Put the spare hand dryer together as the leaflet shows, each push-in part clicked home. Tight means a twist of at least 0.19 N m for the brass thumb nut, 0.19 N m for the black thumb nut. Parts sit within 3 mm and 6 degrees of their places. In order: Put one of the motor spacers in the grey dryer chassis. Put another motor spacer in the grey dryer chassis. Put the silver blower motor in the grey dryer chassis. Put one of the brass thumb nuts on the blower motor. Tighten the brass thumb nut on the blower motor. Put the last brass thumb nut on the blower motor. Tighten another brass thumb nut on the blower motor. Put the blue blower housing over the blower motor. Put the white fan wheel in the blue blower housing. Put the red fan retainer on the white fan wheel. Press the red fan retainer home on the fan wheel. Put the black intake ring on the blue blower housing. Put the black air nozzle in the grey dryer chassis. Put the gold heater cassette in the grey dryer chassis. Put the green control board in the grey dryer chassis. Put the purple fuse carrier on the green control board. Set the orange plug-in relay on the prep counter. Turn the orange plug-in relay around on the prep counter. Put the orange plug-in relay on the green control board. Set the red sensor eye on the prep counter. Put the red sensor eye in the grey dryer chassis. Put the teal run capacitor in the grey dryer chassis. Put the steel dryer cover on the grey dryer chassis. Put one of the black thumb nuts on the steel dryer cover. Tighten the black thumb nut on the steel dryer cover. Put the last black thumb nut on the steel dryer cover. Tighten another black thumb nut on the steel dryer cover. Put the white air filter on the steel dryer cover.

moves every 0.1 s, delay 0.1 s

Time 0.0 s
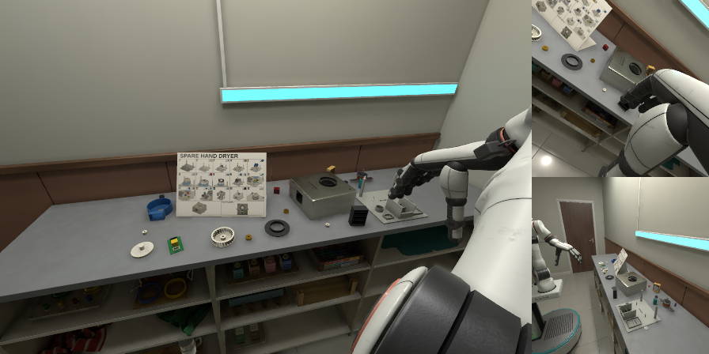C528 R592578355500600500477500597136t521485675i530648677m506649678r482650673l460647646e526540261

hold
Ri499500500m500498500
Ri497500500m500473498r500485502l500497502
Ri494500500m501437479r501441491l502469509
Ri493500499m502424446r502417458l509424494
Rm503448440r503433425l510416454
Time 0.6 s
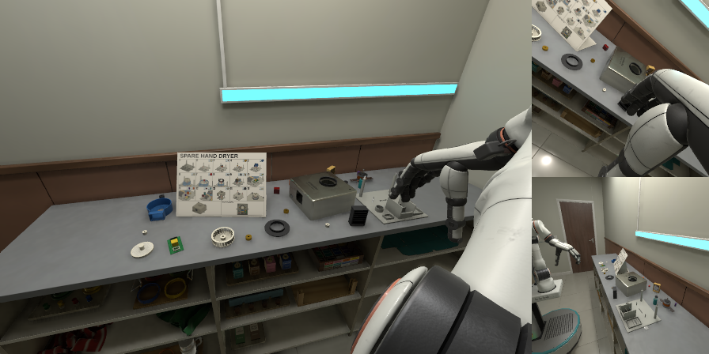C528 R592578355500600500477500597125t521485675i526648677m506614673r482623674l461636651e526540261

Rm502480459r502472437l506449436
Rm501496485r501496469l501488453
Rm500499492r501500493l500502480
Ri500501500m500500494r501500497l501502492
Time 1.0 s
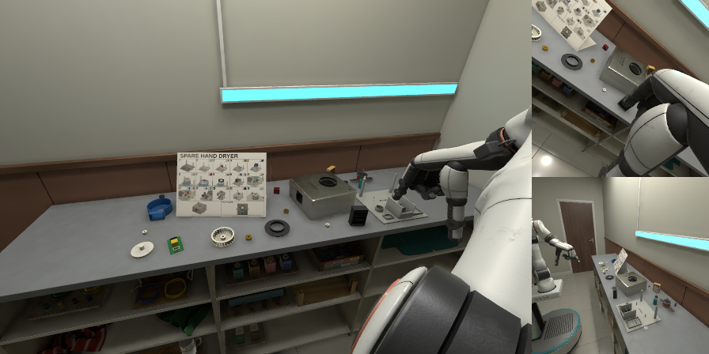C528 R592578355500600500477500597097t521484675i522643678m509562611r485557596l469554590e526540261

R499500502500501500500t500506501i500496500r500500498
R498501506500503500500t500511501i500490500
R496508512499506499500t500514501i500488500
R494516519499509499500t500513500i500489500
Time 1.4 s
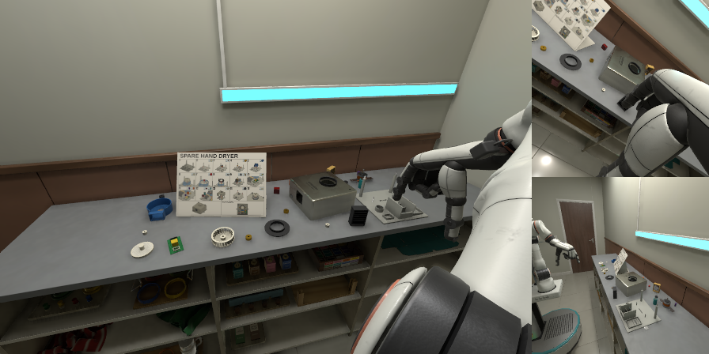C528 R591579356500600500479500598087t522491676i522637678m509562606r486557594l470556585e526540261

R492522524499512499500t500512500i500488500
R491524526500513498500t500512500i500489500
R490526527500513498500t500512500i500489500
R491525527500513498500t500511500i500488494
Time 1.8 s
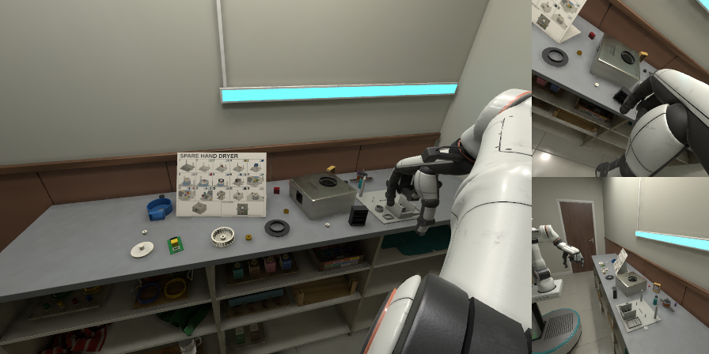C528 R588589367501600497498503600060t522510677i522620678m509562606r486557594l470556585e526540259

R491525527500514497500t500509498i500488488
R491525526501514497500t500509492i501489480
R491524526501513498500t500510485i501490485
R492524525501512498500t500506488i502490492
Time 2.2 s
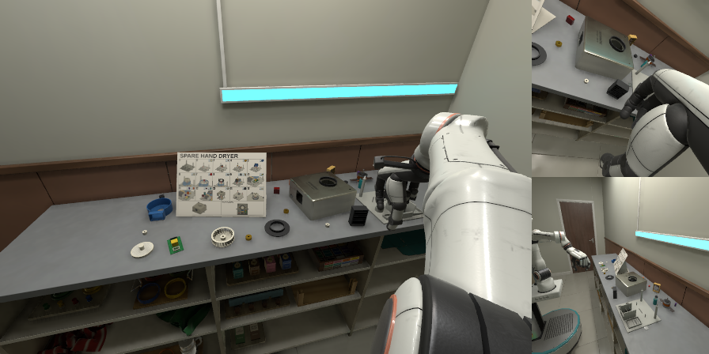C528 R584600379502600495519504598037t522524671i523602660m509562606r486557594l470556585e529539261

R492523524500512497500t500504490i501491498
R492523524500512497500t502508492
R492522524501511498500t502512494
R492523524501511498500
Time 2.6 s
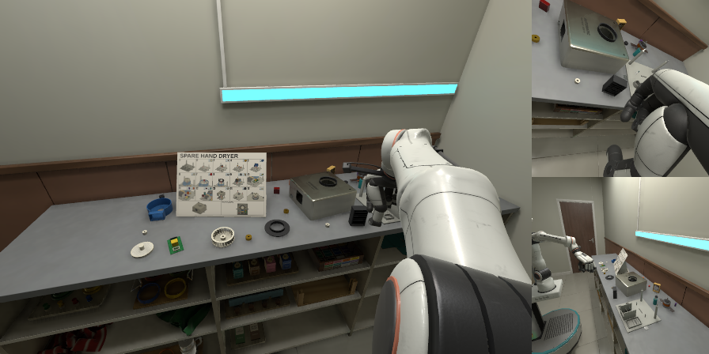C528 R582609388504600493534505594025t523531658i524593656m509562605r486557594l470556585e531539265

R493523524500512497500t499496502i500499500
R492523525500513497500t500504497i501490497m500500498r500500498l500500498
R492524526501512497500t500501499i500499500m500501500r500501500l500499500
R491525526501512497500t501508497i500496499m500501500r500500499l501500500
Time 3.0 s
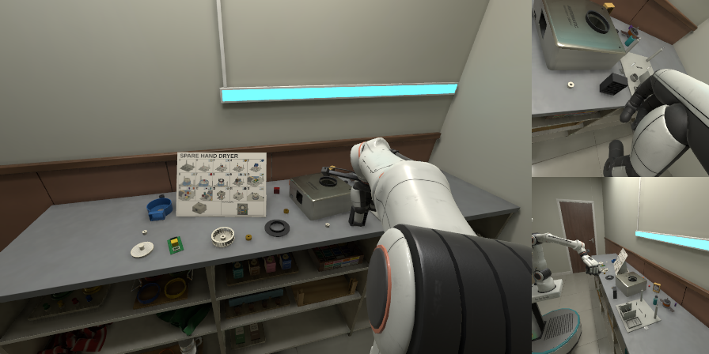C528 R579619399506599492551504586018t523537656i525590656m509562605r486557593l470556584e534540275

R491525527500513498500t501502500i499504501m500500501r500500501l500500501
R492525527500513497500
R492526527500513497500t500499501
R491525526500513497500
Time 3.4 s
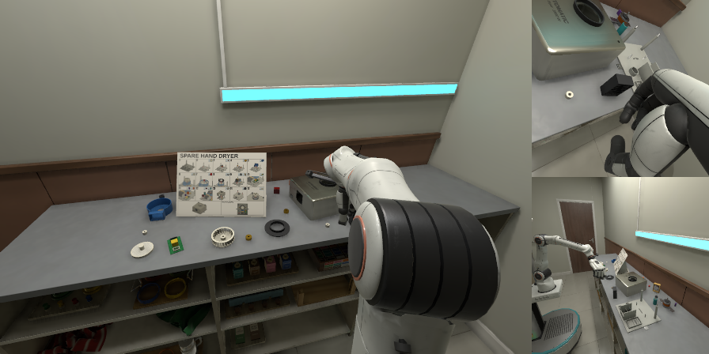C528 R575632412508599490569502572013t524542654i525591656m509562605r486557594l469555585e535545294

R491525526500513497500l501500500
R492525526501513497500
R492525526501513497500
R492525526500513497500
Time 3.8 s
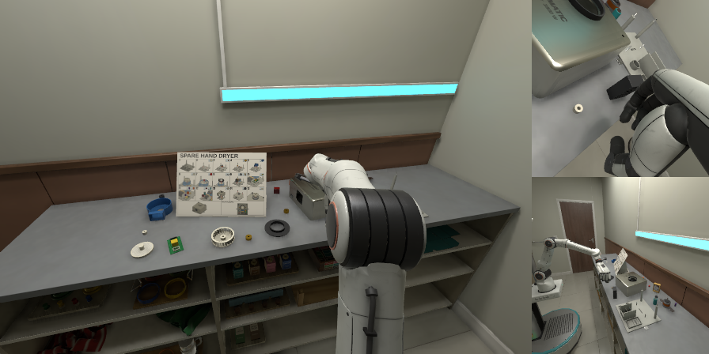C528 R572642423509599488581500558013t524542655i525591656m509562605r486557594l470555585e534551307

R492523524500512497500
R493521522501510497500
R496517515501507498500
R497513507500504499500
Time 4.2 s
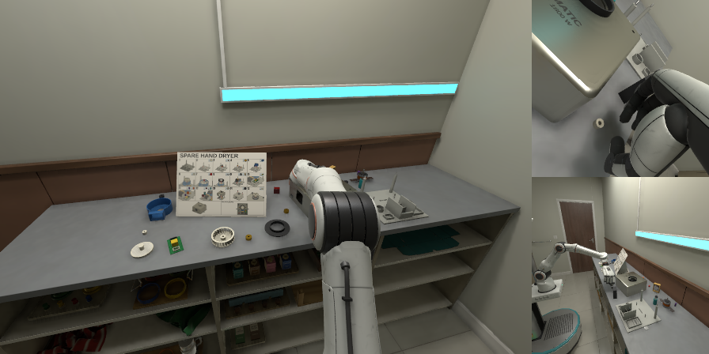C528 R568654434511598486591496541013t524542655i524591656m509562605r486557594l470555585e532565326

R499507502
hold
hold
hold
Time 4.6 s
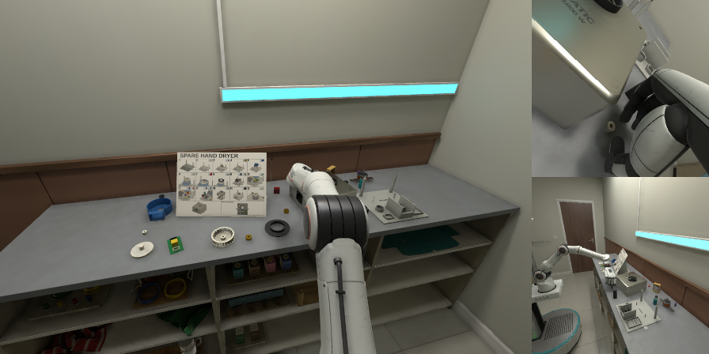C528 R568657436511598486592495539013t524542655i524591656m509562605r486557594l470555585e531566328

hold
hold
R500498498
hold
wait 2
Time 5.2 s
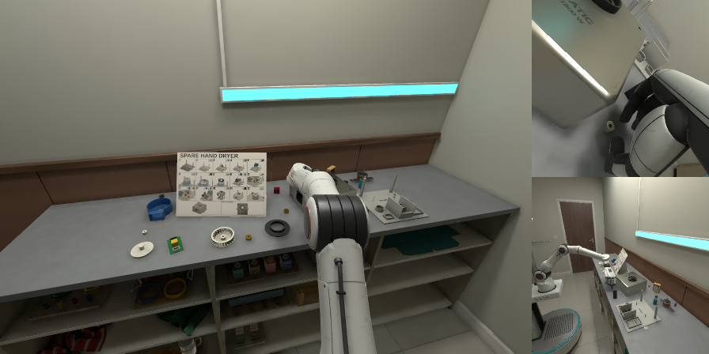C528 R568656436511598486592495539013t524542655i524591656m509562605r486557594l470555585e531566327

R503504504
R505508508
R504511506
R502511502
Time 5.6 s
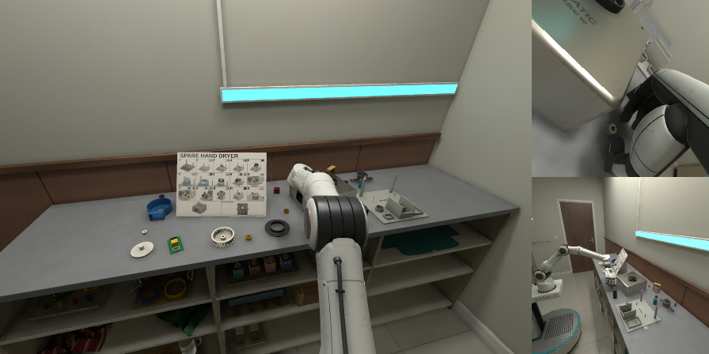C528 R569658438511598486592496539013t524542655i524591656m509562605r486557594l470555585e532568329

R501509500
R500507499
hold
R500501499
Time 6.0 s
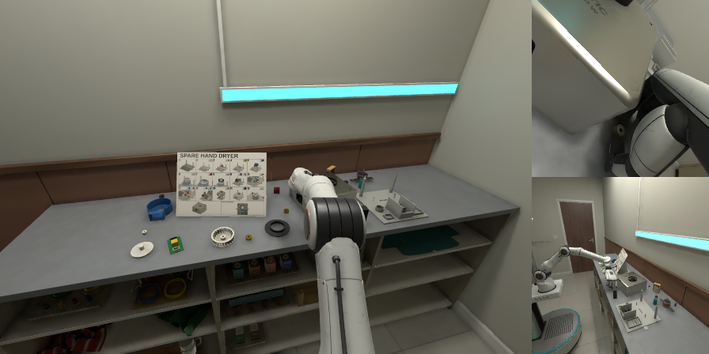C528 R569663438511598486592496539013t524542654i524591656m509562605r486557594l470555585e532570331

R500501499
Rt501500501
Rt501502501i500498501
Rt501504501i501496501
Ri501495500
Rt500503500i500495500
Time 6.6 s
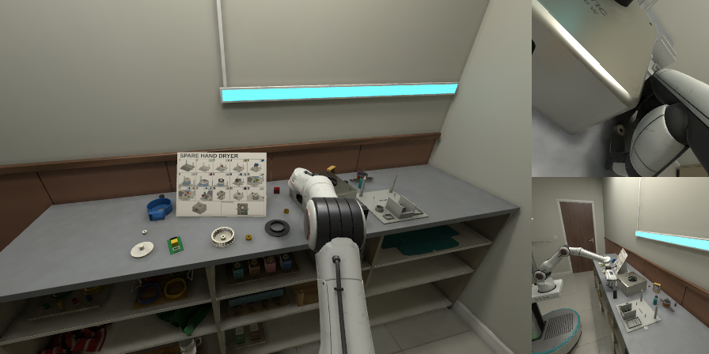C528 R569663439511598486592495539008t524545655i525588657m509562605r486557594l470555585e532570331

Rt500502500i500495500
Rt500502500i500495500
Rt500503500i501495500
Rt500499500i500499500
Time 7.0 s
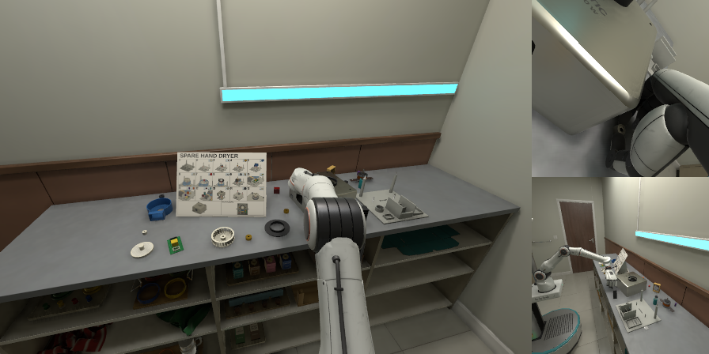C528 R570663439511598486592495539004t524547655i525584657m509562605r486557594l470555585e532570331

Rt500501499i500498499m500500499r500500498l500500498
Rt501503498i501497498m500500495r500500496l501500496
Rr500500496
Rt501504499i501496499m500500495r500500496l501501496
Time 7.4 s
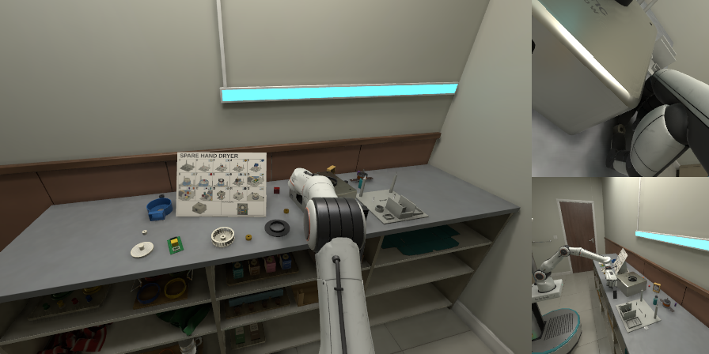C528 R569663439511598486592495539003t524548654i526583656m509562602r486557591l470556582e532570331

Ri500496499m500500496r500500496l501501496
Rm500500496r500501496
Rm500500496r500501496l500501497
R500500498m500500496r500501496l500501497
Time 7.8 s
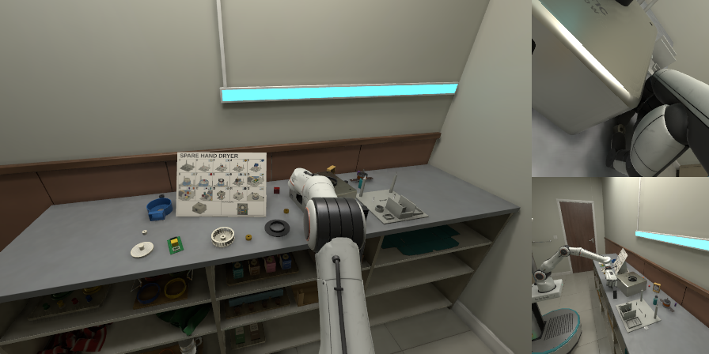C528 R569663439511598486592495539003t524548654i526583656m509562595r486557585l470557577e532570331

R500495498m500500496r500501496l500501497
R500487499m500501496r499501497l500501497
R501474499t500503499i500498499r499502498l500501498
R503465498t500502500i500499500m500501501r499502500l500500501
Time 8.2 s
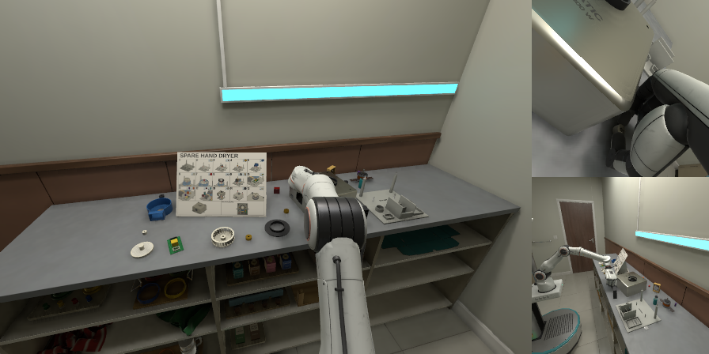C528 R570659438511598486592495539003t525548654i526583656m509562591r486558581l469558573e532569330

R511458497500498500500m500500504r500501502l501499503
R520456494500496500500m500500504r500500503l501499503
R532463490500494500500m500500503r500499503l501499502
R541473488500492500500
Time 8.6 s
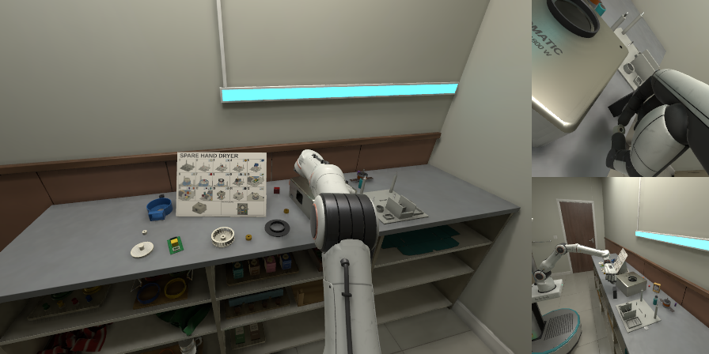C528 R578640436512598487590495544004t524548655i525583657m509563594r486559584l470557576e535562323

R547487487500491501500t501503499i501497499
R549494486501490500500t501503498r500501499
R549498486501490500500i501496498m500500498r500501498l500501499
R550498485501490500500t500504498m500500497r500501497l500501498
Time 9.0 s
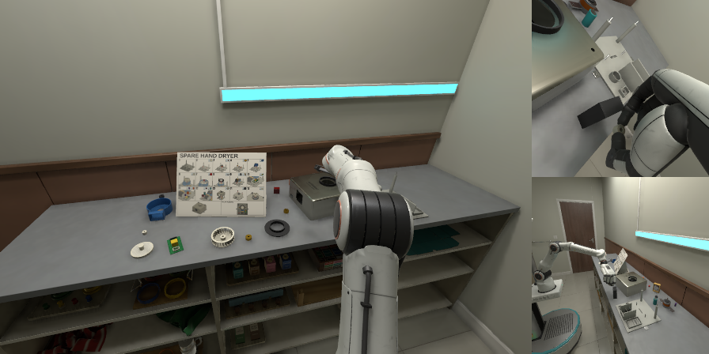C528 R599636431513598488582496557004t525548654i526583657m509563595r486559584l469557576e543557316

R550499485501490500500i500496498m500501496r500501497l500501497
R550499485501490500500m500501497r500501497l500501497
R550500486501490500500t501504499m500501498
R550499486501490499500
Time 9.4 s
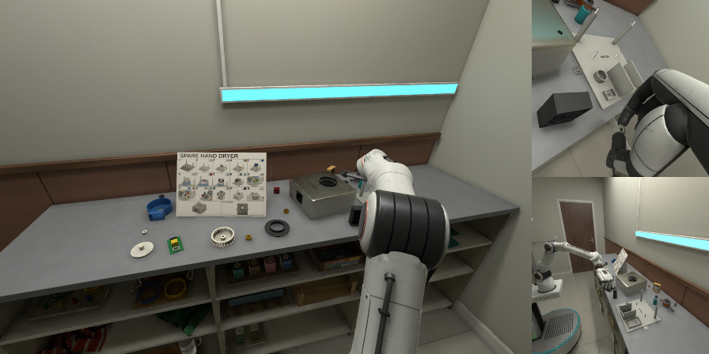C528 R622637425514599490572497569004t524548654i526583656m509564590r486560580l469559573e551556311

R547499486501491499500
R544498487501491499500m500500499r499501499
R534499490501493499500
R523499493501496500500
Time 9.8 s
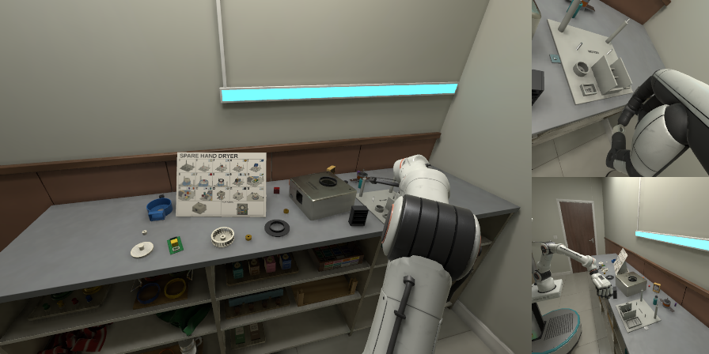C528 R640637420516598492562496578004t525548654i526583656m509564589r485561580l469559573e559557309

R511498496501498500500
hold
hold
Rt500503499i500497499m500500501
